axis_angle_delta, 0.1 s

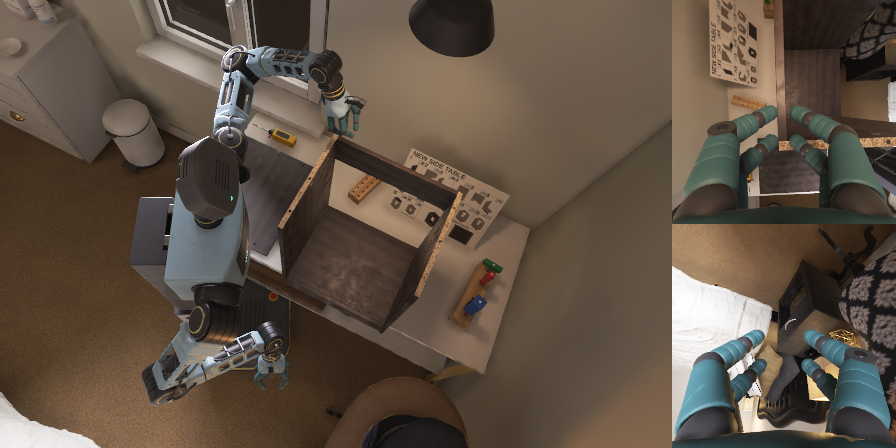R 180 -332 935, 0 -50 -87, 100 0 0, 40, tips 19 -28 131, 19 28 131, -19 28 131, -19 -28 131. L 404 336 1378, 35 -21 -91, -51 -86 0, 12, tips 19 14 131, 19 -14 131, -19 -14 131, -19 14 131. Base. Camera 259 -438 2448, 9 40 -91, 100 -3 8

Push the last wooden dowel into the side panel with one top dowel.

right position: 0.0 0.0 0.0; rotation: 0.62 0.78 -0.13 0.1; gripper: 4.0; thumb: 0.0 0.0 0.0; index: 0.0 0.0 0.0; middle: 0.0 0.0 0.0; ring: 0.0 -0.1 0.0
left position: 4.9 4.1 0.1; rotation: 0.04 -0.03 1.00 8.5; gripper: 1.2; index: 0.0 0.0 0.0; middle: 0.0 0.0 0.0; ring: 0.0 0.0 0.0
base: 0.0 0.0 0.0
